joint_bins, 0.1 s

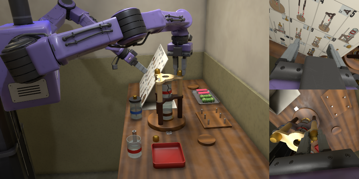R joints 104 5 69 50 81 102 -38, 622 -41 241, 0 0 -100, 74 -67 0, 23. L joints 137 54 22 124 28 43 -99, 555 270 188, 71 -4 -71, -5 -100 0, 80. Torso joints 756. Camera 173 -906 541, 25 90 -36, 95 -29 -7

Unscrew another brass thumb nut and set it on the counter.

128 128 127 128 129 128 85 34 128 128 128 128 128 128 128 217 128
